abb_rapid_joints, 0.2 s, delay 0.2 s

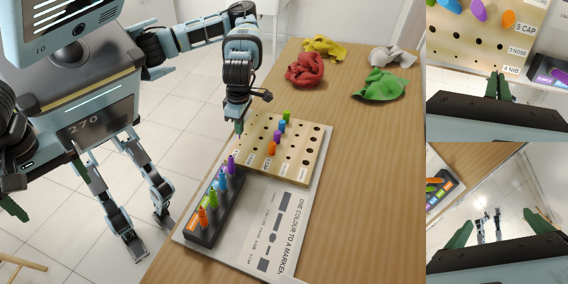R joints 150 42 -89 104 -64 104 -115, 460 -196 290, 0 0 -100, 0 -100 0, 110. L joints 142 66 -108 122 96 -86 78, 435 317 104, 1 0 -100, 41 -91 0, 4. Torso joints 335. Base. Camera 910 -143 702, -58 42 -70, 66 75 -9
T_ROB_R: MoveAbsJ [150.1,42.1,-89.2,103.9,-64.5,103.6,-114.9], vmax, fine, tool0;
T_ROB_R: g_MoveTo 110.0;
T_ROB_L: MoveAbsJ [141.7,66.5,-108.4,122.0,95.9,-85.7,77.9], vmax, fine, tool0;
T_ROB_L: g_MoveTo 4.0;
Set_torso [335.3];
Set_base [0.0,0.0,0.0];

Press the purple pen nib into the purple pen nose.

T_ROB_R: MoveAbsJ [150.0,42.2,-89.2,104.0,-64.6,103.5,-114.9], vmax, fine, tool0;
T_ROB_L: MoveAbsJ [146.3,53.0,-104.7,111.7,105.3,-89.6,80.6], vmax, fine, tool0;
T_ROB_L: g_MoveTo 0.5;
Set_torso [336.2];
